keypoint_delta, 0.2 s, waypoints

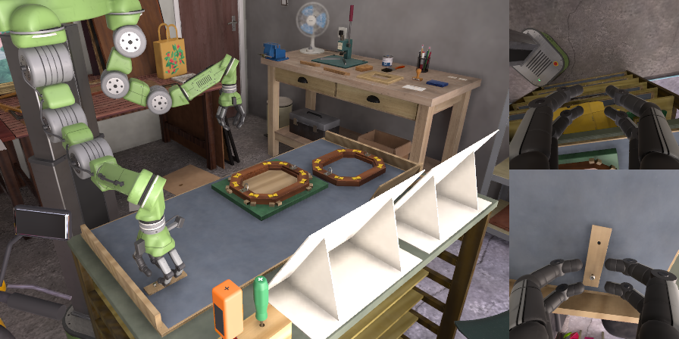R -248 715 801, 0 100 0, 79 0 -62, 28, tips 19 -22 130, 18 22 130, -18 22 131, -18 -22 130. L -111 648 1658, 0 100 0, 88 0 47, 32, tips 19 24 146, 18 -24 147, -18 -24 147, -18 24 147. Base. Camera 1633, -1 46 89, 100 2 0

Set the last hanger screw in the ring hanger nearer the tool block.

R497509501509500492491500506t500507500i500495500m500495500r500505500 L500500500496500498504500502i500500499m500500500r500501500 B500500500
